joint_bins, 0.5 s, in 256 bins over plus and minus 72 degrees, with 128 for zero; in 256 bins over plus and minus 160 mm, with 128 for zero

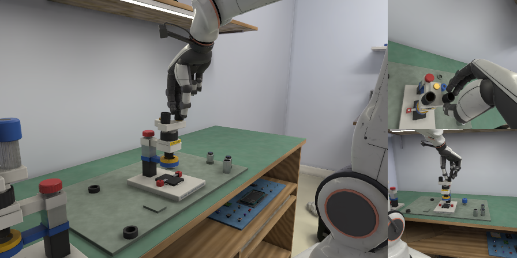R joints -7 -15 112 -30 54 11, 562 36 247, 4 1 -100, 98 -21 4, 30, tips 21 41 176, 34 92 178, 9 93 178, -14 57 91, -30 56 84. Torso joints 328. Base. Camera -117 462 359, 80 -56 -21, -57 -82 1

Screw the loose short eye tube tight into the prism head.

146 132 125 184 130 35 56 128 128 128 128 128 128 128 128 128 128 128 130 128 128 128 128 128 128 128
